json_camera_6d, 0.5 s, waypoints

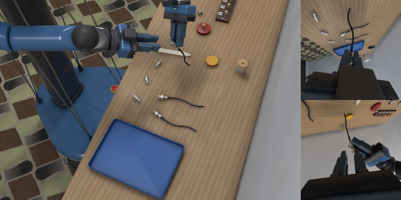R 14 -180 1146, 93 1 38, -15 -91 38, 21. L 87 -188 1184, -7 95 31, 71 26 -65, 13. Camera 1106, -6 -50 -86
{"right": {"position": [0.014, -0.180, 1.146], "rotation": [-0.349, 0.410, 0.843, -0.149, -0.912, 0.382], "gripper": 0.021}, "left": {"position": [0.087, -0.188, 1.184], "rotation": [0.702, -0.171, 0.691, 0.709, 0.262, -0.655], "gripper": 0.013}}

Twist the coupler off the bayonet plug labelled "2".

{"right": {"position": [0.019, -0.182, 1.148], "rotation": [-0.325, 0.630, 0.705, -0.263, -0.776, 0.573], "gripper": 0.021}, "left": {"position": [0.087, -0.188, 1.184], "rotation": [0.702, -0.171, 0.691, 0.709, 0.262, -0.655], "gripper": 0.000}}
